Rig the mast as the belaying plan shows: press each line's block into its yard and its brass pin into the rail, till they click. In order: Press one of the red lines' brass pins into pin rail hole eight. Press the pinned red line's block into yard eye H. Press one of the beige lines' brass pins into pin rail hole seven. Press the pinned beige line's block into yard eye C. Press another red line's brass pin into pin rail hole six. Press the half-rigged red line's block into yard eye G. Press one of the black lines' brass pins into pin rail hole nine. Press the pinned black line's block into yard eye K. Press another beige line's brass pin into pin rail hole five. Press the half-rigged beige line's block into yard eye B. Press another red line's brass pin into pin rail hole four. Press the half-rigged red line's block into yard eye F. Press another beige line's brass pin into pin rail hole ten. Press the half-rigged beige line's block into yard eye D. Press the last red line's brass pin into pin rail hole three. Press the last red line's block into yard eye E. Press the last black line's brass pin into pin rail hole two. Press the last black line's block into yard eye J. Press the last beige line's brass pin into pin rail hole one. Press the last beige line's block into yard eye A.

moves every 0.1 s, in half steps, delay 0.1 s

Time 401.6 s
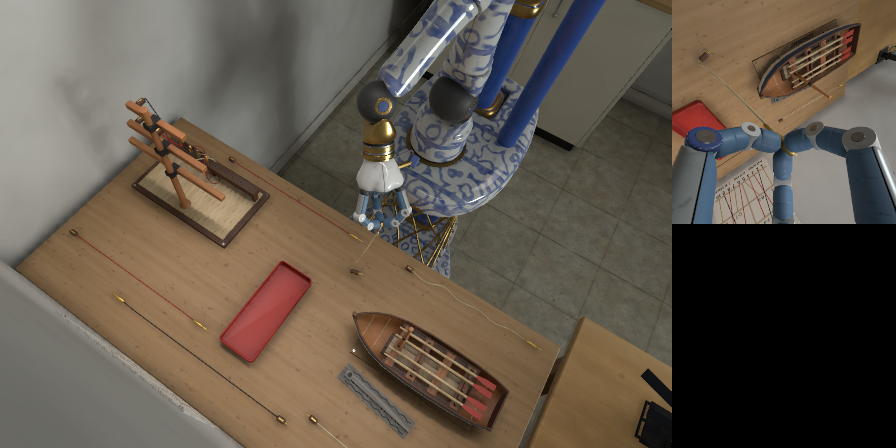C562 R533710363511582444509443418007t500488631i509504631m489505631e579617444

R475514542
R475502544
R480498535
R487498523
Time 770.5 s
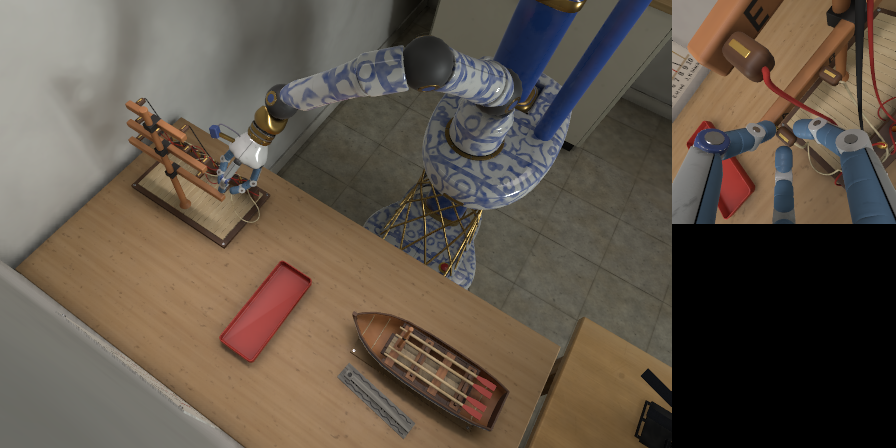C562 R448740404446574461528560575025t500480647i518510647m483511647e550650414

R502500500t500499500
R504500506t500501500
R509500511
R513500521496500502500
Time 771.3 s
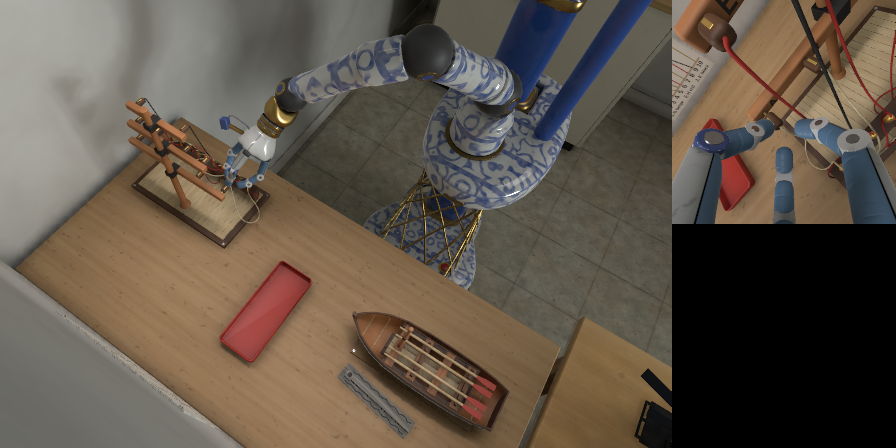C562 R452741410443565450524572565025t500480647i518510647m482511646e548648421

R507512522447494518500
R507512522443492518500
R507512520441490518500t500504500i498499500m502499500
R505510514441488518500t500506500i496498500m504497500
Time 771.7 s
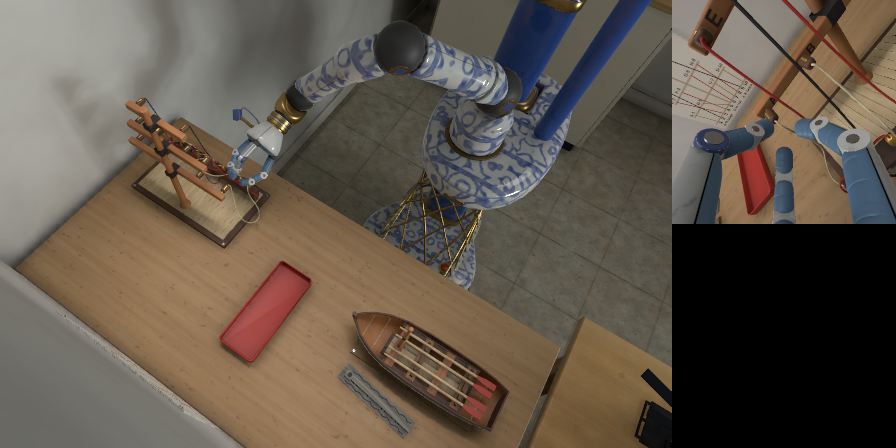C562 R454742413439533428511594533024t500481647i517510647m483510646e536658432

R501510510445488516500t500506500i496497500
R498508504457488511500t500506500i496497500m504497500
R498504500470492508500t500506500i495497500m504498500
R500502496484494505500t500506500i495498500m504498500
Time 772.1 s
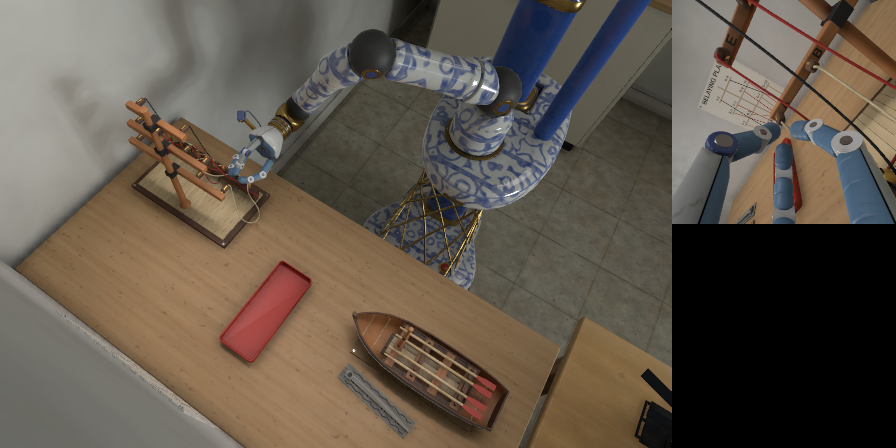C562 R454743414443504418501600504011t500489647i512507647m487507647e528672442

Rt500506500i495498500m505498500
R500500500498500500500t500505500i495497500m505497500
R502500500i495497500m505497500
Rt500502499i495497499m505497499
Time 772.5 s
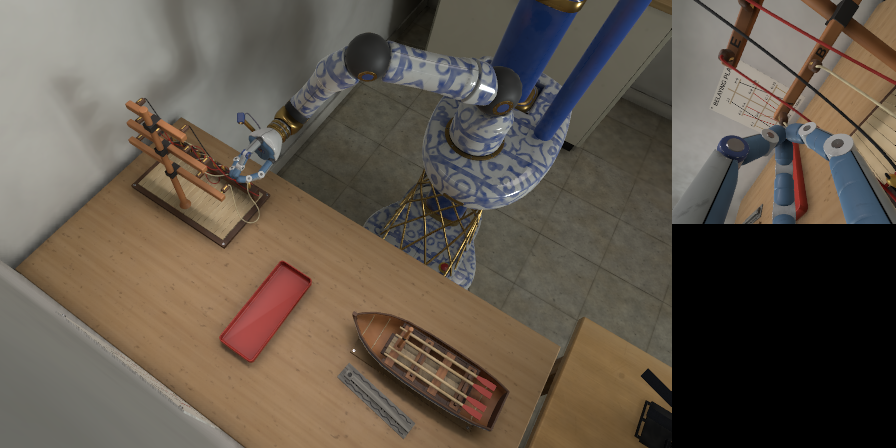C562 R454743413444501417500600500001t500494648i508505648m492505647e527674443

Rt500504498i496497498m504498498
Rt500505497i494496496m505497497
hold
Rt500505497m505497497
R498498496
R493498488500498498500
R489498483
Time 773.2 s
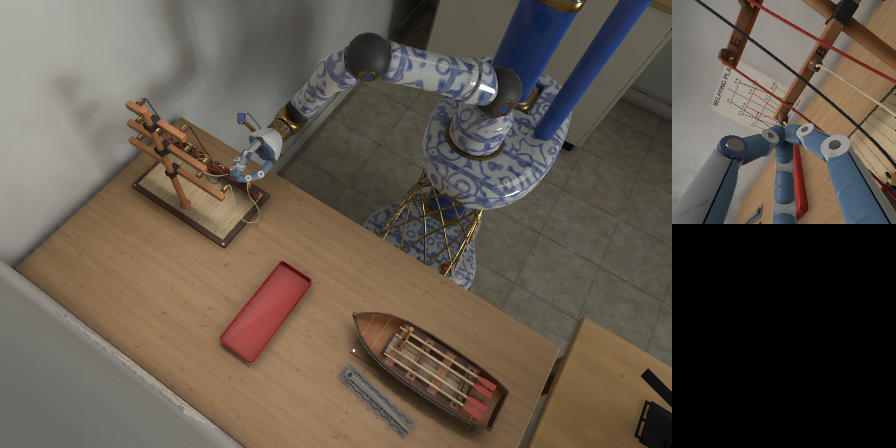C562 R454743413444501417501600500000t500494647i507504647m493505647e527674443

R487500479
R487500479i495497497e499508484
R487500481
R489500481
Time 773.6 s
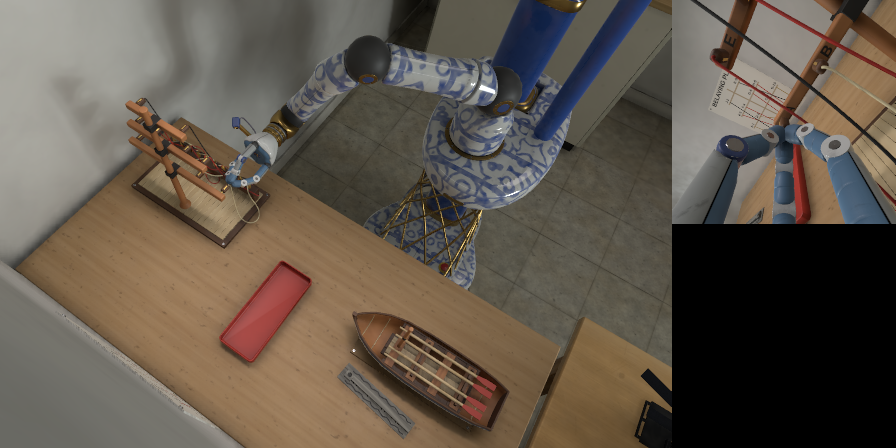C562 R451743408445501417501600500000t500494647i507505647m493505647e527675440

R487498481500500500500t500516491i483490488m516490489
R484498477t500529481i469481473m530482474
R486500477t500537471i461477457m538478459
R486500477
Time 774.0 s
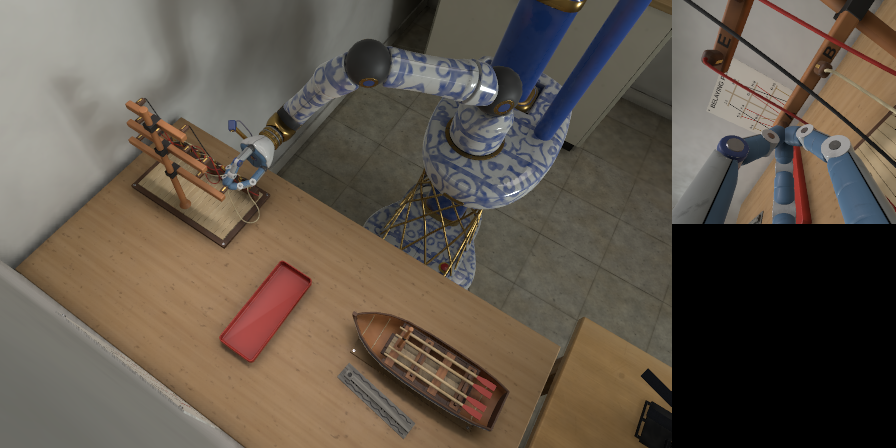C562 R449743407445501417501600501000t500495647i505504646m494503645e527676440

hold
Ri463477459
hold
hold
R486502477
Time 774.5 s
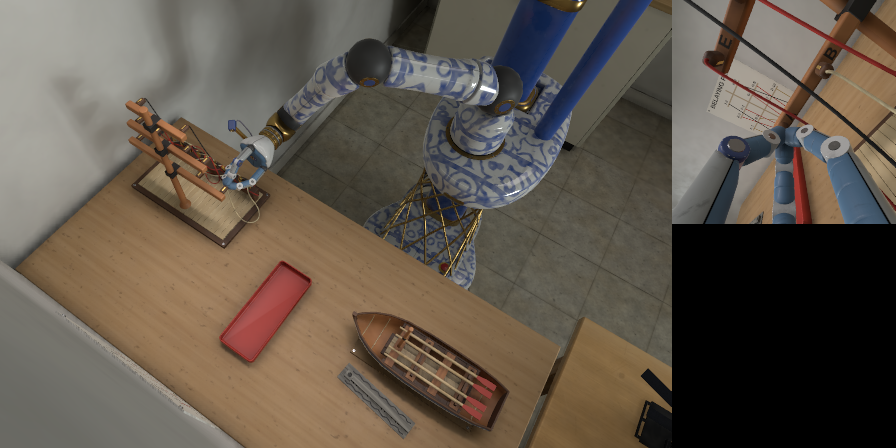C562 R449742407445501417501600500000t500496647i504504645m495504645e527676440

R484500475
R482500473
R480500473
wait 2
R482500475t500532475i466478464m535479465
R487500479t500517487i480486482m521487483
R491500487t500498498i500498498m501499498
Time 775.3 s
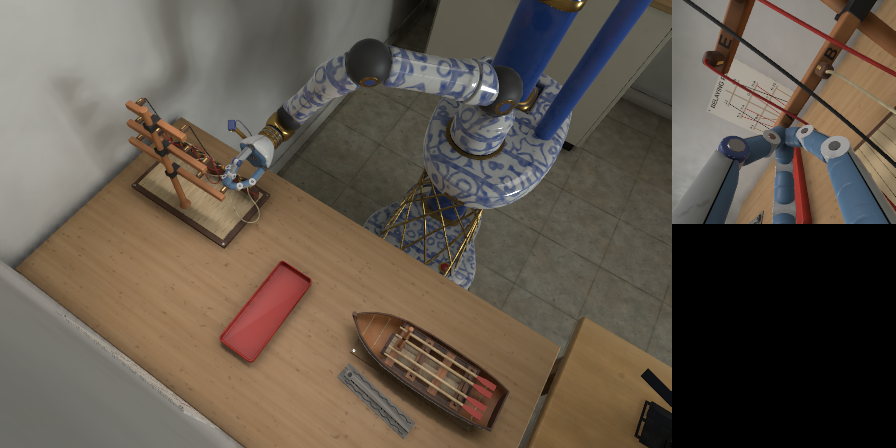C562 R449743407445501417501600501000t500496647i504504645m494504645e527676440

R496500494t500491500i508503501m493503501
R504498506t500492501i507503502m493504503
R511498515m492505504
R520498529
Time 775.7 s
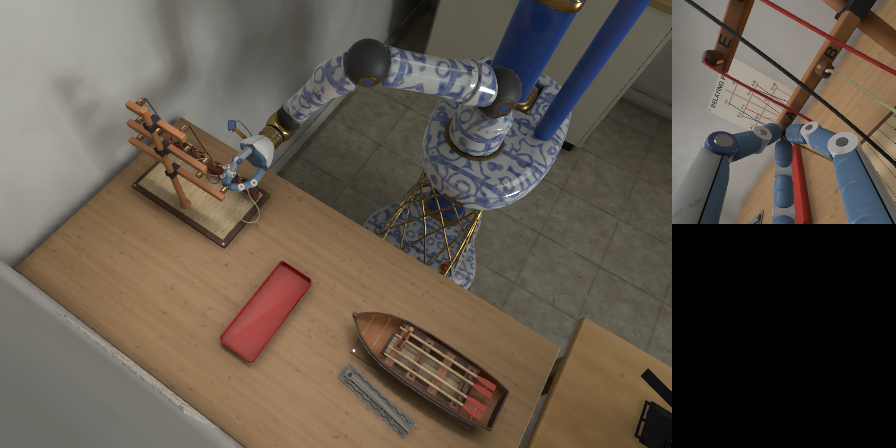C562 R450742408445501416501600501011t500487647i511506646m488507647e527675440

R524500536t500497500i503502501m498502500
R525500538t500492500i507504500m495503499e501494512
R522500537t500491500i508504500m494504499e501496510
R520498527m495503500
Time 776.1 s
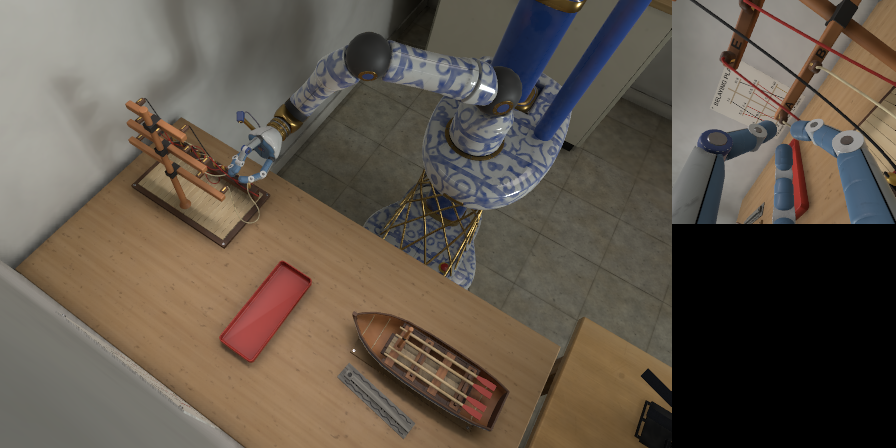C562 R455742416445501417502600501024t500480647i517510646m483510647e527673443

R513498519i503502500
R507500510
hold
hold
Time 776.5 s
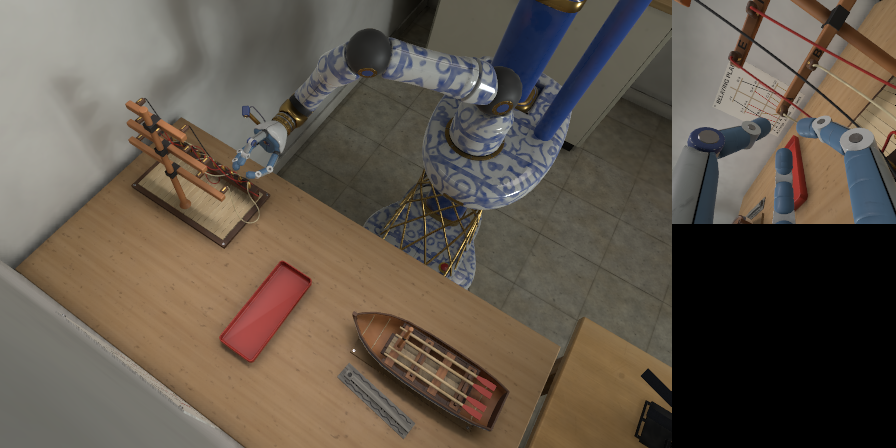C562 R457742418445501417501600500030t500477647i520511646m480511647e527673445

hold
hold
hold
hold
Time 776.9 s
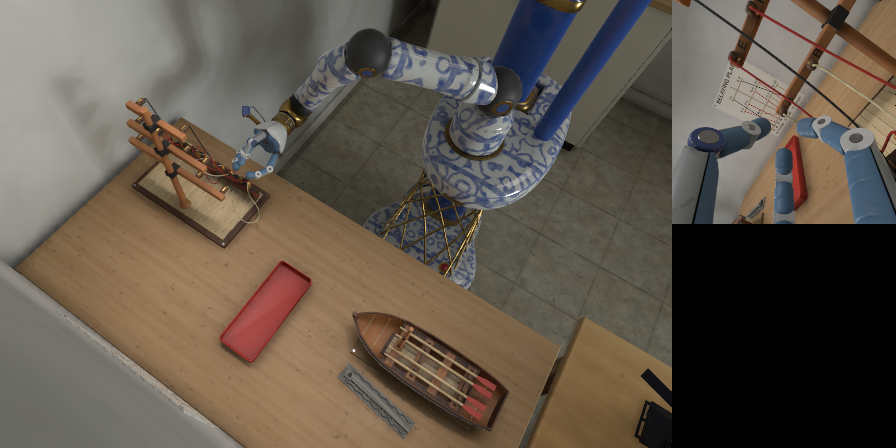C562 R457742418445501417501600500030t500477647i520511646m480511647e527673445

hold
hold
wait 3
R507500508
R515500517
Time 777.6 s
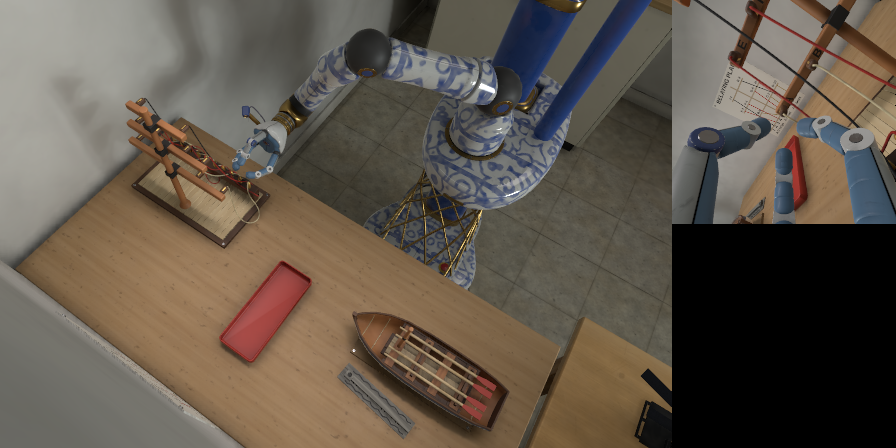C562 R457742418445501417501600500030t500477647i520511646m480511647e527673445

R526500530
R535500540
R539504551500504498500
R538510558498510494500t500498500i502501500m498501500
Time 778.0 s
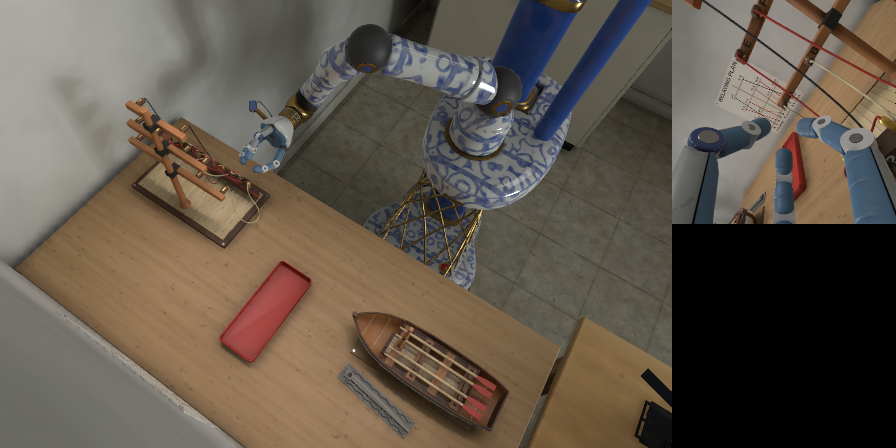C562 R463743425444501417502600500030t500477647i520511646m480511647e528671449

R530520556491518491500t500492500i507504500m493504500
R518528553487526487500t500487500i512507500m488507500
R505536548485536485500t500488500i511506500m489506500
R497540546481542483500
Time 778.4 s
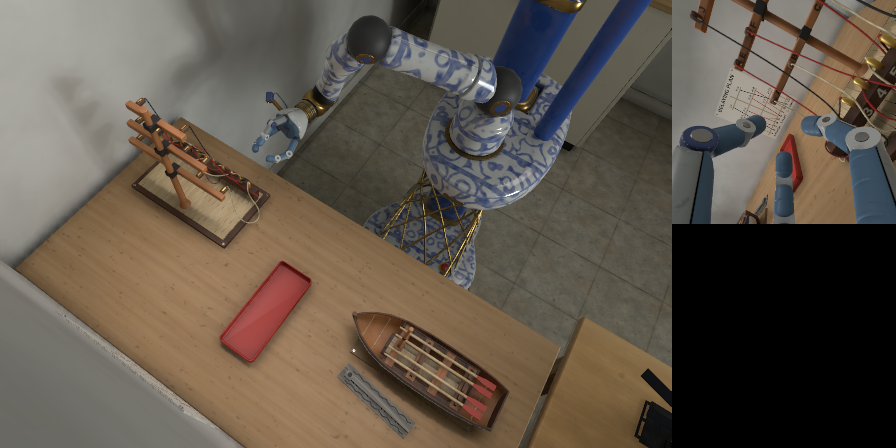C562 R468747438432501427509599493049t500467647i528516647m472516647e527673455

R493538541481542483500
R492532533483536485500
R495524522487526491500
R497516514492518495500
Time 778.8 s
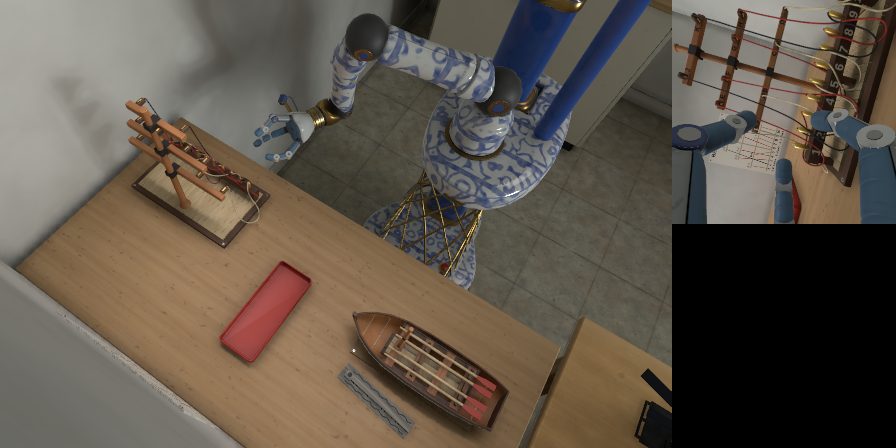C562 R466755446415501448515596477059t500462647i533519647m468519647e527675459

R499508508
hold
hold
hold
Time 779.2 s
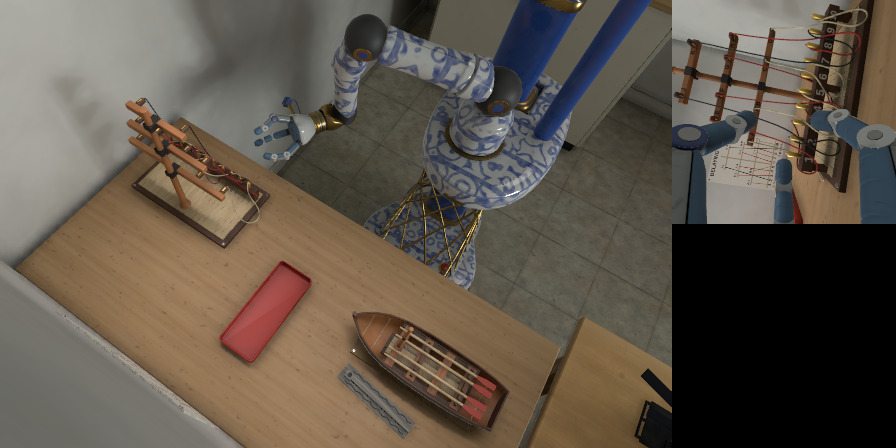C562 R465756448412501453515595474060t500462647i533519647m467519647e527676459

hold
hold
hold
hold
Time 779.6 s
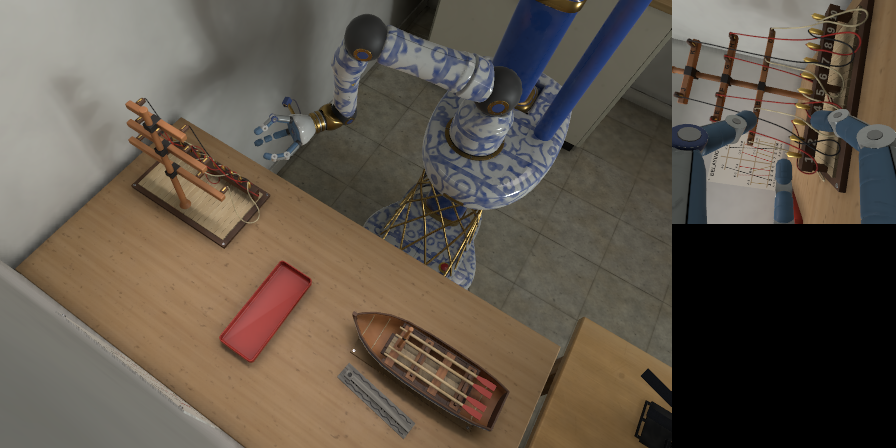C562 R465756447412501453515595474060t500462647i533519647m467519647e527676459

hold
hold
hold
hold
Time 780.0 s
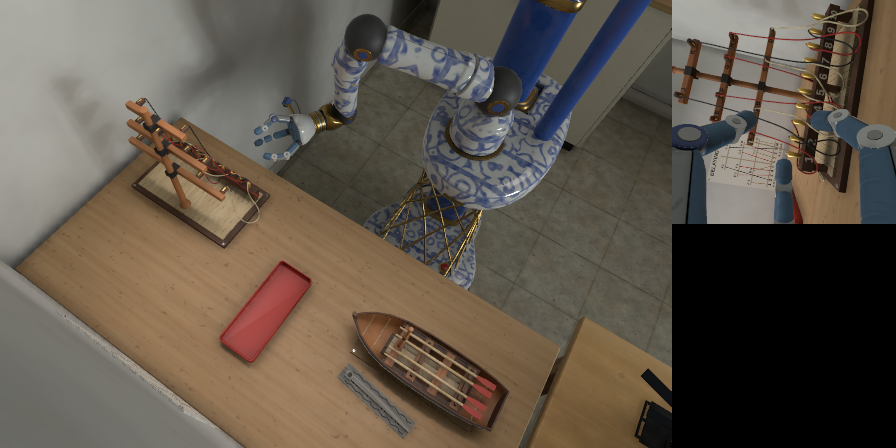C562 R465756447412501453515595474060t500462647i533519647m467519647e527676459

done
